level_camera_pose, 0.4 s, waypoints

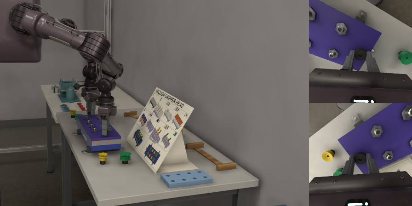R -194 536 1666, -1 100 0, 10 0 100, 29. L -307 535 1977, 0 100 0, -65 0 76, 28. Base. Camera 640, 1 23 97, 100 -4 0
R451634666499600500510500600029 L423634744500600500435500576028 B500500500

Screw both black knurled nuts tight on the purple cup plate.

R452634667500600500583500555021 L422634744500600501518500598019
